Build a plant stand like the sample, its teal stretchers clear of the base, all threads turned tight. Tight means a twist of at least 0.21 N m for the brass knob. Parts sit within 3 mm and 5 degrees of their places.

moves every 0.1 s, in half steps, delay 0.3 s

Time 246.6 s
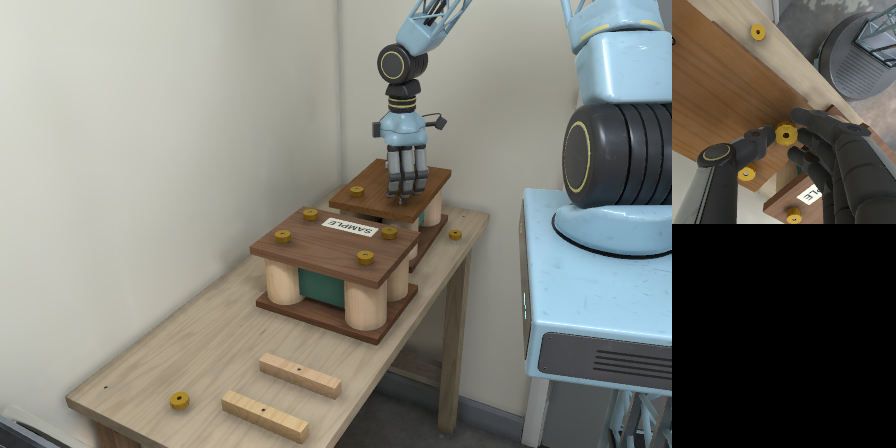C528 R530636566500600498519498402025t500477676i530516677m500526679r470517677e587479520

R500502500
Rm500490497
Rt500506498
R500500500t500504498m500493498
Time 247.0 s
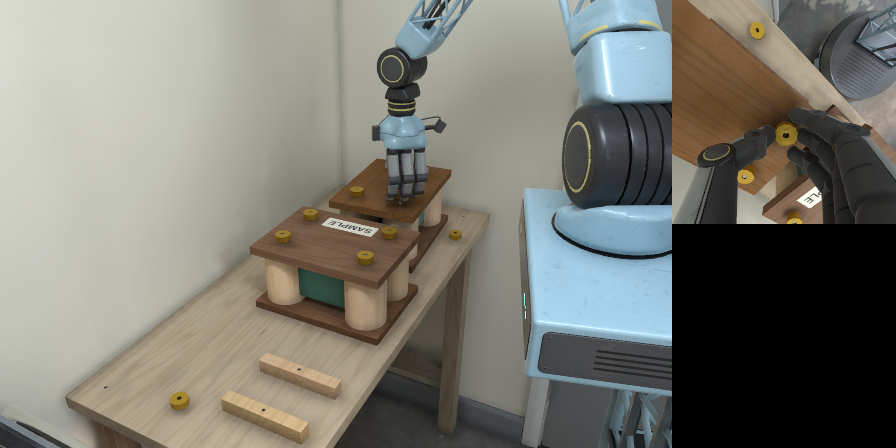C528 R530638566500600498519498402025t500478676i530515677m500526679r470516677e587479521

R502506499503502501500t500501499m500497499
R502510499504512500500t500499500m500501500
R501508497504546500500i500501500r500501500
R499502498503582498500
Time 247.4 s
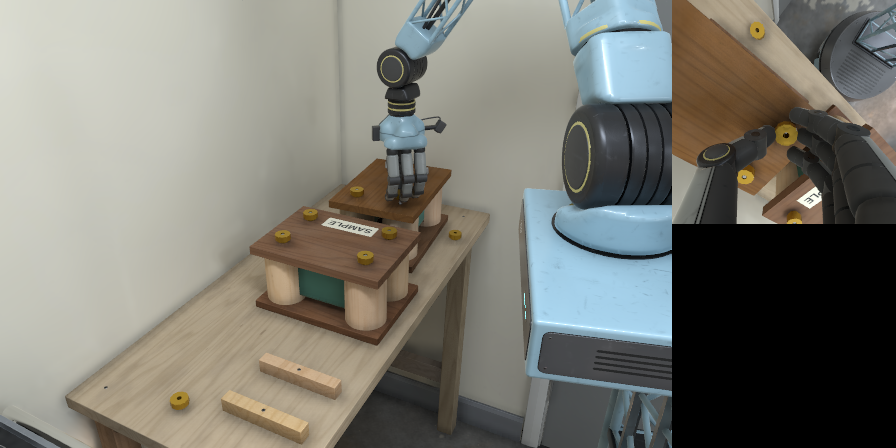C528 R530638566500600499518499402026t500477676i530515677m500527679r470516677e586479521

R502498499502602499500m500499500
R501498497502610499500t500501500
R502500499502614499500
R499498498501614497500t500502500
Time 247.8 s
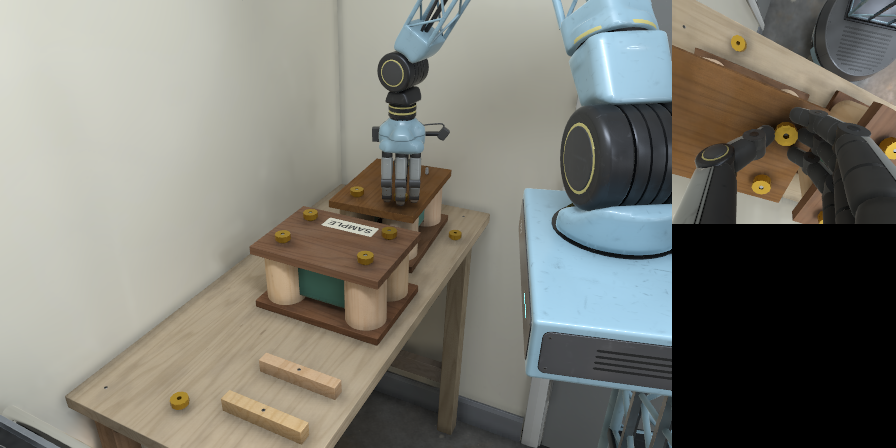C528 R530639566500600500462500408029t500475677i530516677m500528679r470517677e579477517

R501500497499614498500
R501500497500614500500
R499500498502614499500t500503499
R499498498501614497500
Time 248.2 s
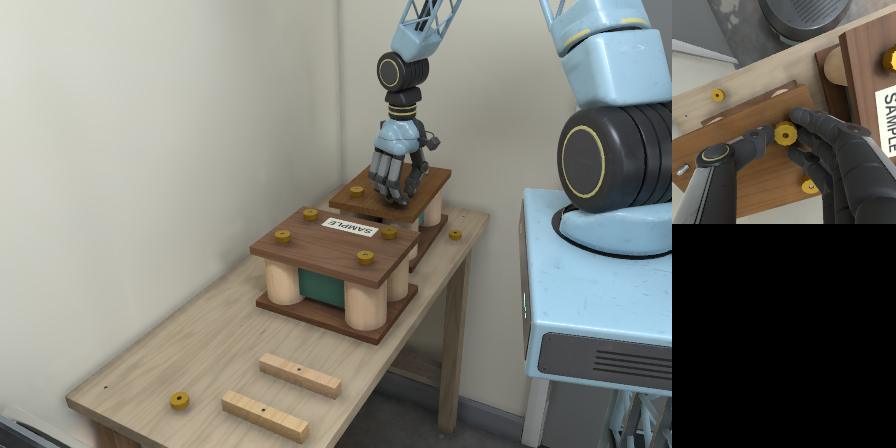C528 R531639565501600500411501455028t500476677i530516677m500527679r470517677e568474512

R497498499501616497500
R497498499502618499500
R496498498502620499500t500504498m500498499
R496498498500620500500
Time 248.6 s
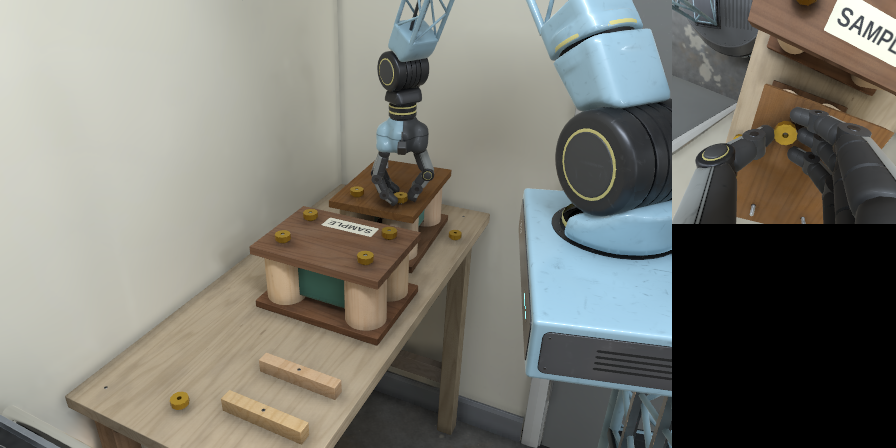C528 R531639565501600500406501535029t500475677i530516677m500528679r470517677e557474508

R496500500500618500500t500505498m500499500
R497500502502616499500t500506498m500499500
R497498502502616499500
R497498502502614499500
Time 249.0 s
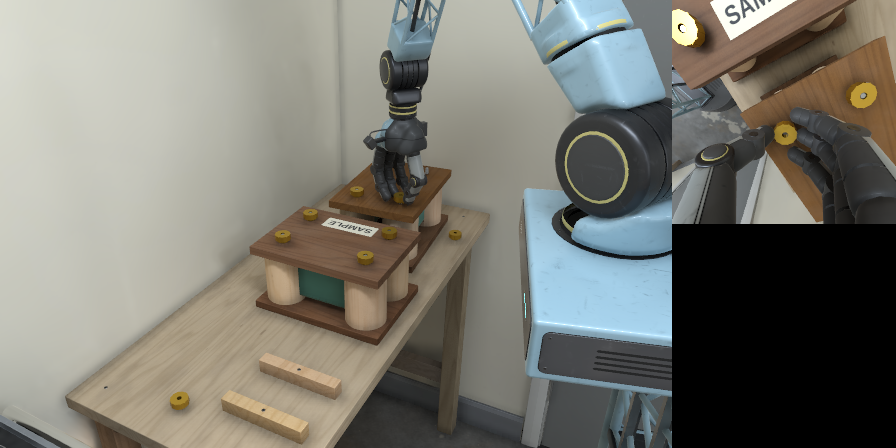C528 R531639565500600499464501593029t500475677i530516677m500527679r470517677e547474503

R498500504500614500500t500507498
R499502503499612498500
R501502502501610497500e453516479
R502500503501608497500t500506499
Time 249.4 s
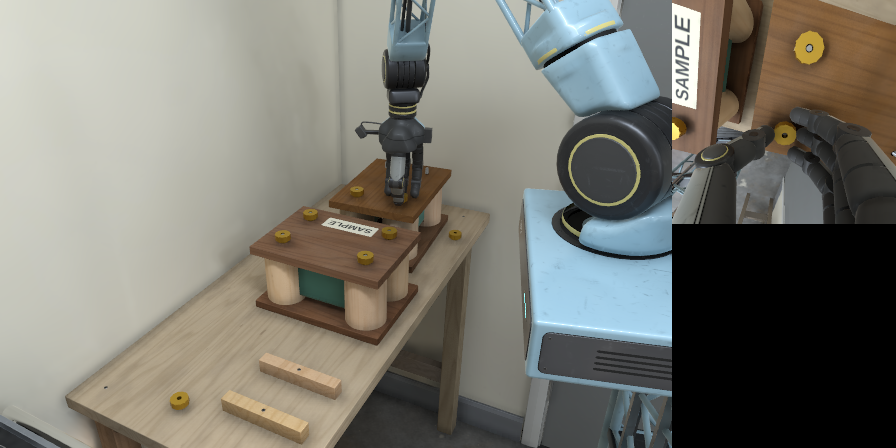C528 R530639565499600499543501590027t500476676i530516677m500527679r470517677e537476498

R502500503502610499500
R502500503502610499500
R503502501502608499500
R504502500499604498500
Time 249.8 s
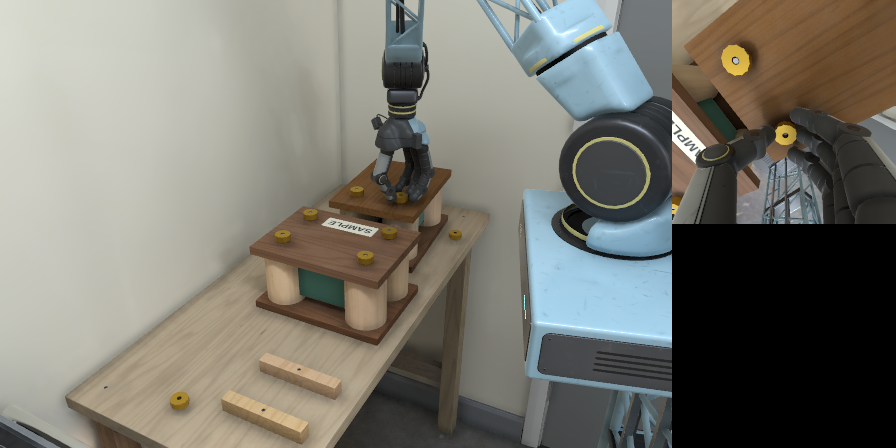C528 R530639565499600500594501533026t500477676i530516677m500527679r470517677e527479493

R504500500499602498500
R504502500499602498500
R503502498502602499500m500498499
R503502498501598497500t500504498
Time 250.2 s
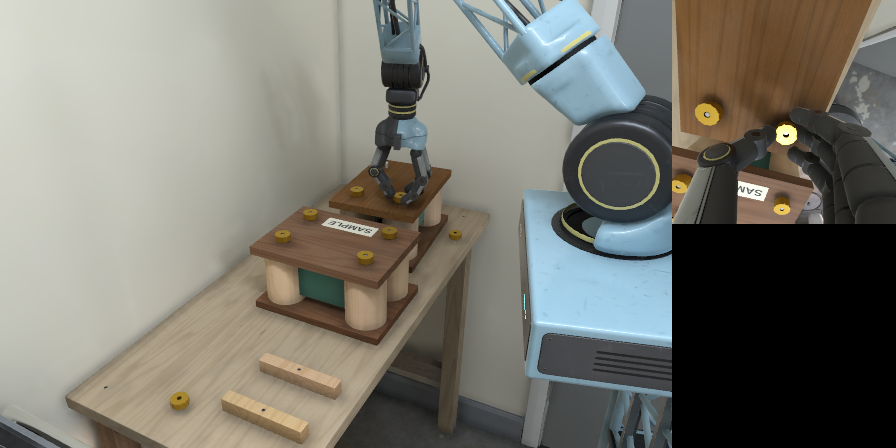C528 R530639565499600500588501452026t500478676i530516677m500528679r470517677e517484488

R503500498499596498500m500497499
R503502498500596500500
R503500498500596500500t500503499
R501500497500596500500t500503499
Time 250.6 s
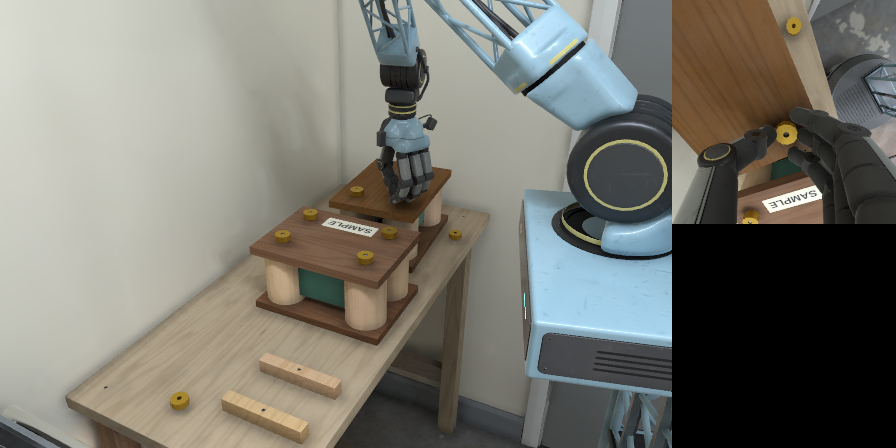C528 R530639565500600501536501407026t500478676i530516677m500527679r470517677e507490484

R501502497499572498500m500496500
R501502497499536498500t500503499
Rt500503499
hold
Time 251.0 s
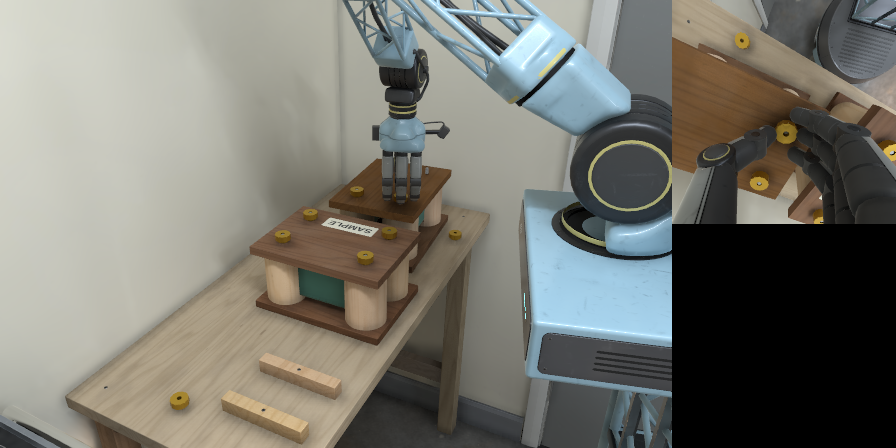C528 R530639565500600501479501402026t500478676i530516677m500527679r470517677e500496480

Rt500503499
R501502497500496500500t500499499i500504500m500501499r500504500
R501504497500494500500t500494499i500509501m500504499r500509501
R502506499500492500500t500491499i500512501m500507498r500512501
R504506500500492500500t500490499i500510501m500507499
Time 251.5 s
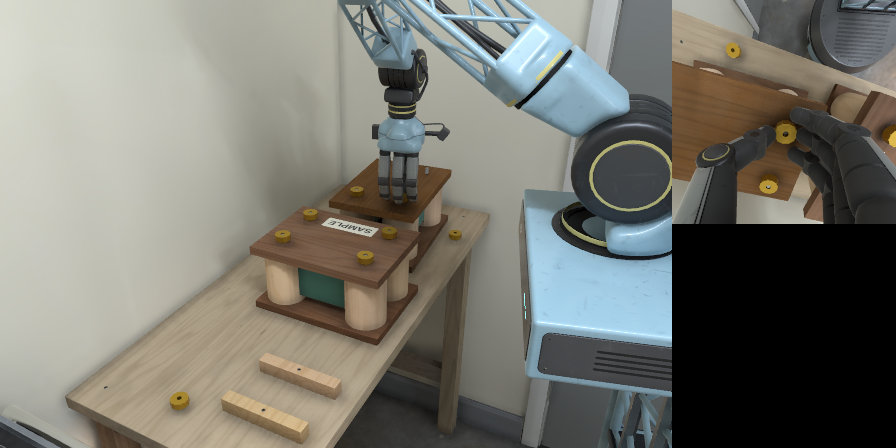C528 R530639565501600501478501402026t500477676i530516677m500527679r470517677e499497480

R503504501500470500500t500493500m500503500r500506501
R502500499498438501500t500497500i500503500
R500500500498414501500t500500501m500498500e533470518
R503500501500406500500i500501500m500497500r500501500
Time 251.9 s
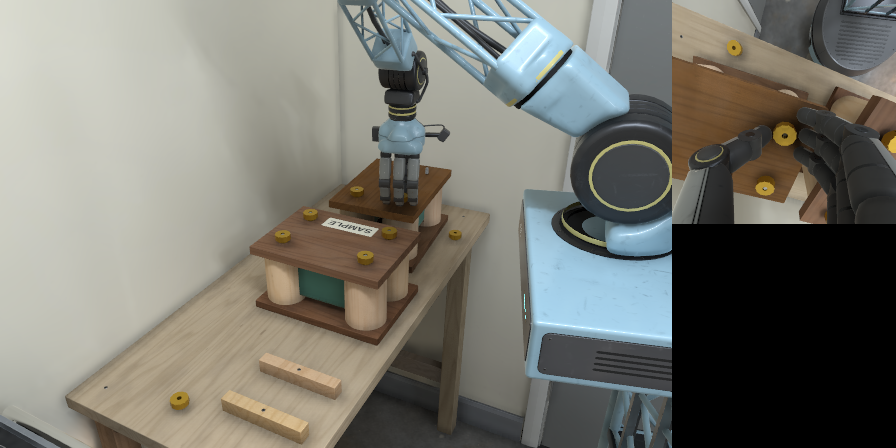C528 R531640565501600501484501401041t500469675i530528678m500533678r470528678e500496481

R499500498500404500500
R499498498500402500500
R500498500498400501500
R500500500498398501500
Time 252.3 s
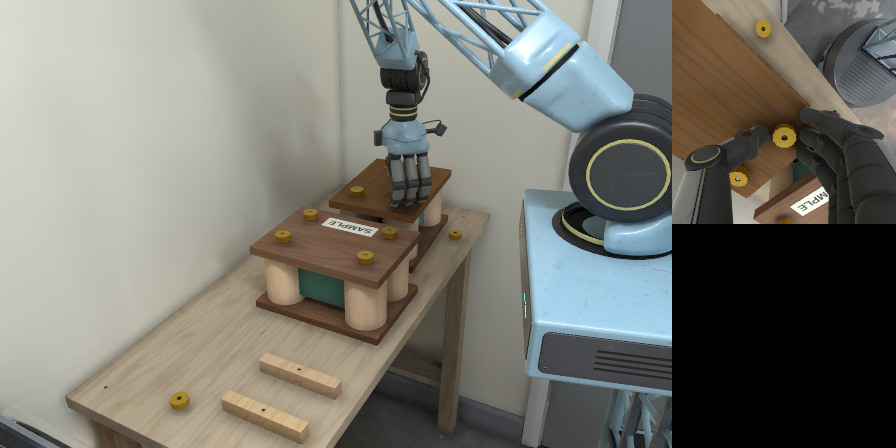C528 R531640565500600501550500414040t500467676i530530678m500531678r470530678e508490485

R500500500498398501500
R500500500499396503500
R500500500499396503500
R500500500501394502500
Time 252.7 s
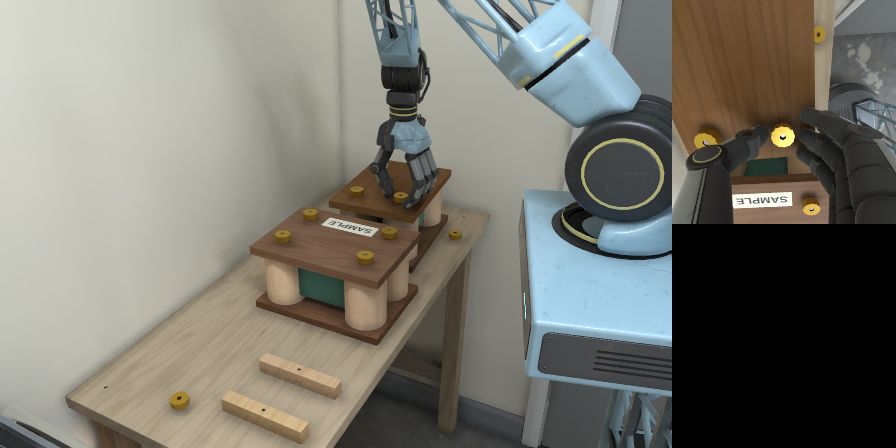C528 R531640565500600500592500460039t500467676i530530678m500530678r470530678e518484490

R499498498500394500500
R499498498500392500500
R500500500498390501500
R501500502498388501500
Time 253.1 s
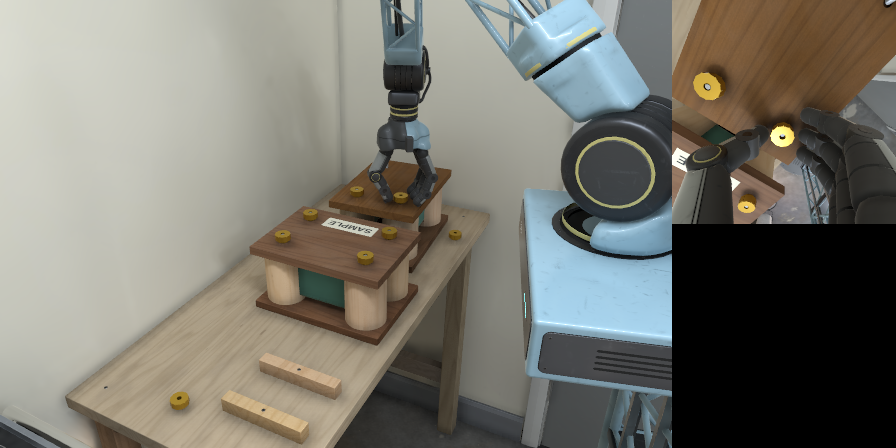C528 R530640565499600500594501533039t500467676i530530678m500530678r470530678e528479494

R500500500498386501500
R500500500498384501500
R500500500498384501500
R500500500498386501500
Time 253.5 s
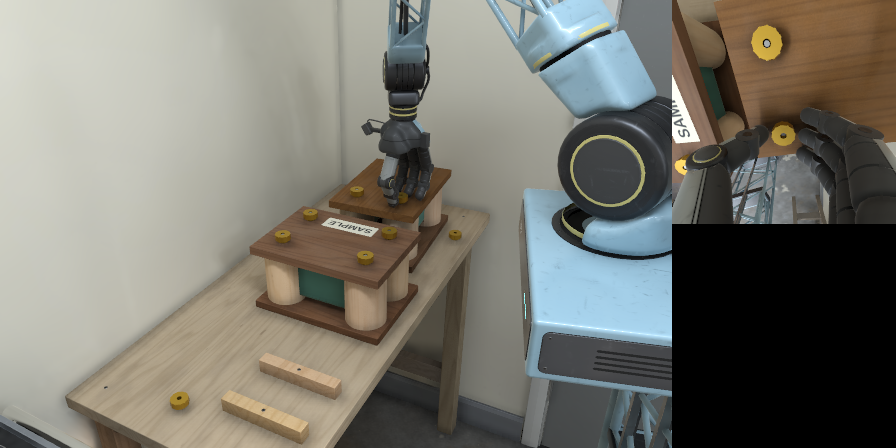C528 R531640565500600500543500590039t500467676i530530678m500530678r470530678e539476499

R499500498499386503500
R499500498499382503500
R500500500498380501500
R500500500498380501500
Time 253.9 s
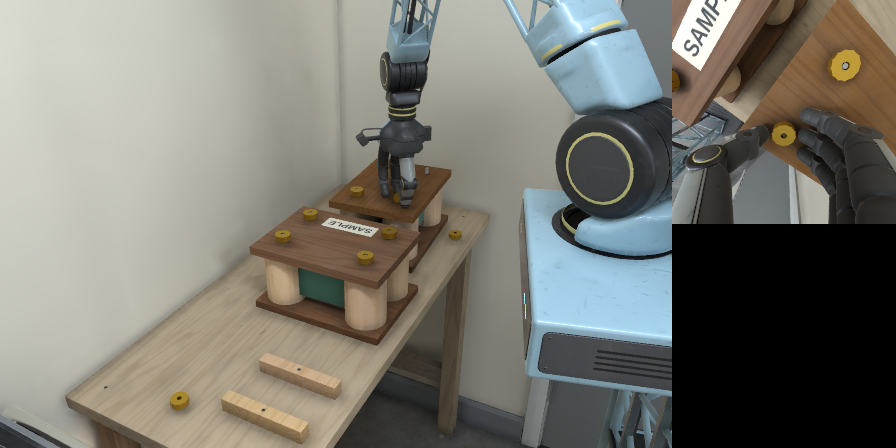C528 R530640565501600499463501593039t500467676i530530678m500530678r470530678e549474504

R500500500498380501500
R500500500499382503500
R500500500499384503500
R500500500498384501500
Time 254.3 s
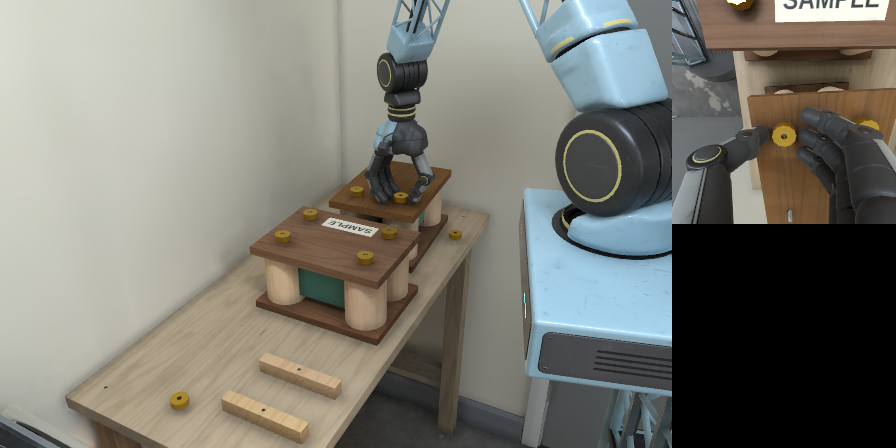C528 R530640565501600500406501533039t500467676i530530678m500530678r470530678e559474509

R500500500500384500500
R500500500501386502500
R499500498499386503500
R500500500498386501500
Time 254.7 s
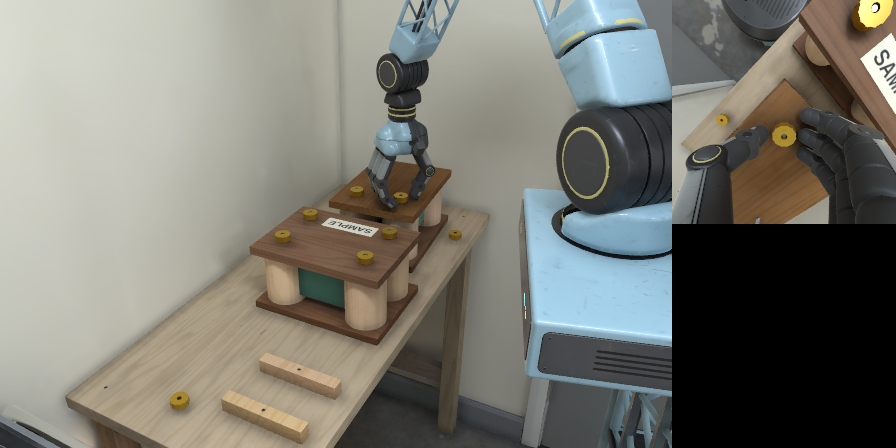C528 R530640565501600500412501452039t500467676i530530678m500530678r470530678e570475514

R500500500498388501500
R500500500498392501500
R499500498498394501500
R498500501501394502500
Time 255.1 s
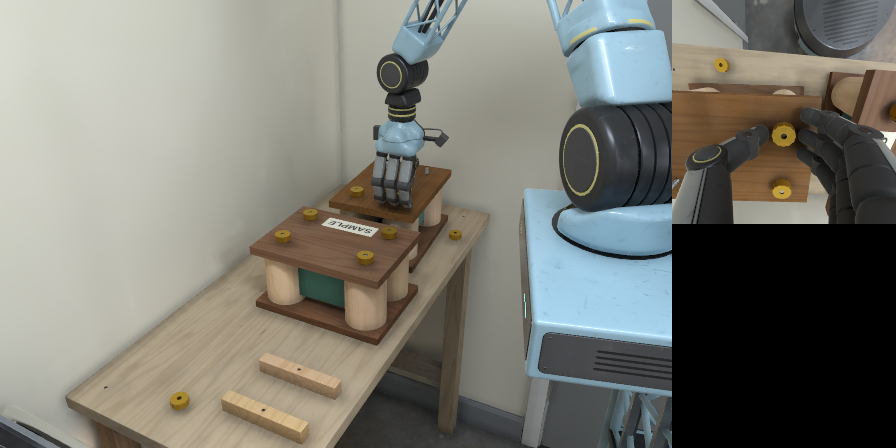C528 R530640565500600501474501403039t500467676i530530678m500530678r470530678e581478519

R500502500501394502500
R500502500498400501500
R500500500498434501500
R500500500500472500500
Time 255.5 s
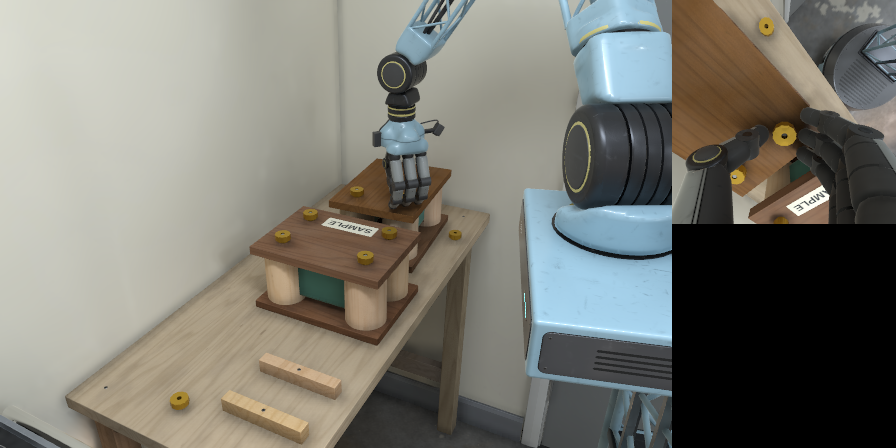C528 R530640565500600501556501417039t500467676i530530678m500530678r470530678e591482523

hold
hold
R500500500500504500500t500502500i500499500m500499500r500498500
R500500500500508500500t500505500i500496500m500495500r500495500e512506505
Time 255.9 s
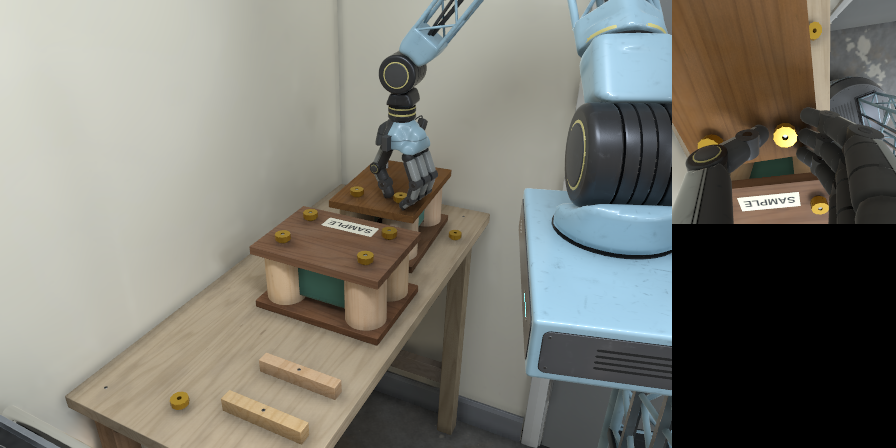C528 R530640565500600501578500438039t500467676i530530678m500530678r470530678e595484525

R499500498500508500500t500505500e518510508
R500500500500514500500t500505500i500496500m500495500r500495500e515508505
R500500500500546500500t500505500i500496500m500495500r500495500
R499500498500580500500t500505500i500496500m500495500r500495500
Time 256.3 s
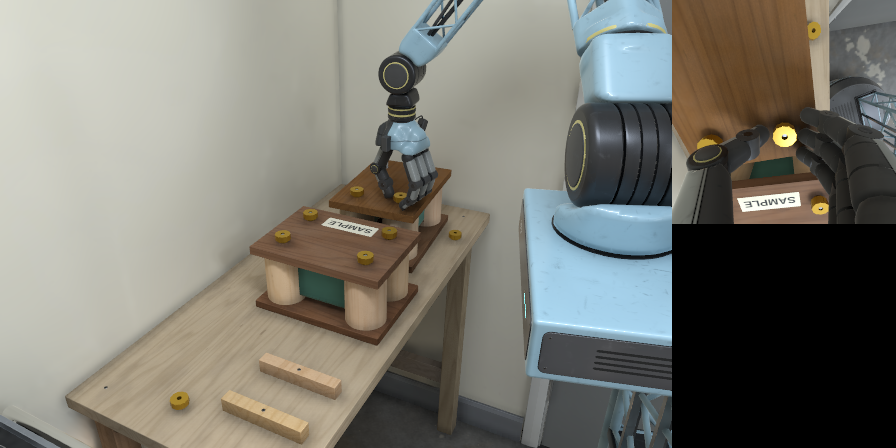C528 R530640565500600501576500435034t500470676i530528678m500528678r470527678e597485526

R499498498500598500500t500504500i500496500m500501500
R500498500502604499500t500505498i500498500m500497499r500498499
R500500500502606499500t500515494i500495498m500492497r500494497
R501500497502608499500t500520492i500492497m500487496r500491497
